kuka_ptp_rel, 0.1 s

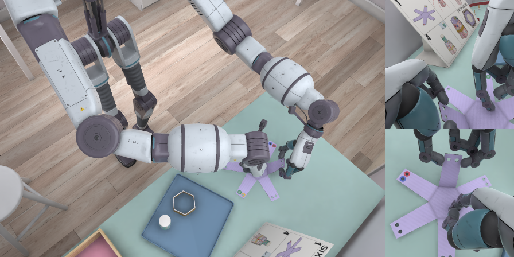R joints 66 13 -69 68 61 -84 36, 685 69 862, -59 -3 -81, 78 25 -58, 0, tips 44 96 117, 40 136 149, 7 50 80. L joints 51 17 -17 58 61 -79 -38, 799 173 865, -23 -21 -95, -68 74 0, 17, tips 24 -31 133, 25 -84 135, 9 -54 86. Torso joints 562. Base. Camera 853 -400 1932, -31 35 -88, 68 73 6

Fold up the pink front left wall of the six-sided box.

R: PTP_REL {A1 -0.09, A2 -0.13, A3 -0.03, A4 -0.34, A5 -0.08, A6 0.19, A7 -0.17}
L: PTP_REL {A1 0.42, A2 -0.13, A3 -0.15, A4 -0.70, A5 0.18, A6 -0.23, A7 -0.99}
L: GRIP(15.7)
